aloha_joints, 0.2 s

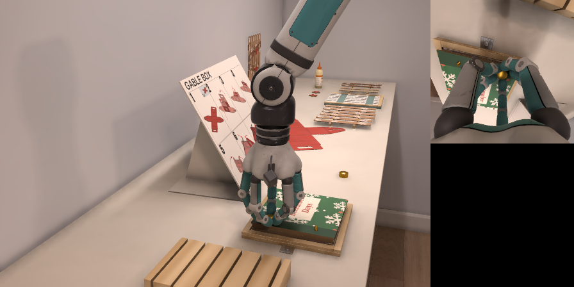R joints -3 68 82 0 30 50, 639 33 844, 0 0 -100, 70 -72 0, 24, tips 0 -16 143, 14 -12 145, 21 8 143, -12 17 145, -17 -7 143. Torso joints 866. Camera 519 776 1244, 28 -90 -32, -96 -29 -2
[-0.057, 1.192, 1.426, -0.007, 0.525, 0.866, 0.15, 0.000, -0.016, 0.143, 0.014, -0.012, 0.145, 0.021, 0.008, 0.143, -0.012, 0.017, 0.145, -0.017, -0.007, 0.143, 0.866]

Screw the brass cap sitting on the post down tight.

[-0.057, 1.194, 1.422, -0.008, 0.526, 0.863, 0.15, 0.000, -0.017, 0.143, 0.013, -0.012, 0.144, 0.021, 0.008, 0.143, -0.012, 0.017, 0.145, -0.015, -0.003, 0.141, 0.866]
